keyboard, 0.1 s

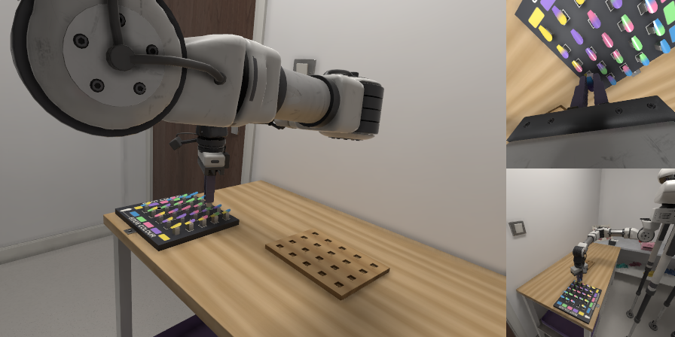R -86 299 764, 1 100 0, -30 1 95, 12. Base. Camera 382, 2 27 96, 100 -9 0

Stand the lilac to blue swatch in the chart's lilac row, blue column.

> a25 w9 q4 x3
